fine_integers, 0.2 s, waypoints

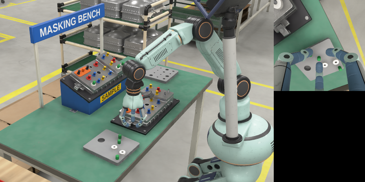R 266 449 112, 0 -2 -100, -48 88 -1, 35, tips 0 -26 147, 22 13 147, -22 12 147. Base. Camera -379 1573 949, 43 -77 -46, -86 -51 4
26577,44927,11197,7696,-30396,232,3480,0,-2557,14669,2198,1304,14681,-2178,1244,14695,0,0,0

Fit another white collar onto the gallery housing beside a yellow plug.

25713,49900,10531,7049,-30594,102,3500,0,-2498,14705,2204,1318,14676,-2214,1253,14706,17,4,5
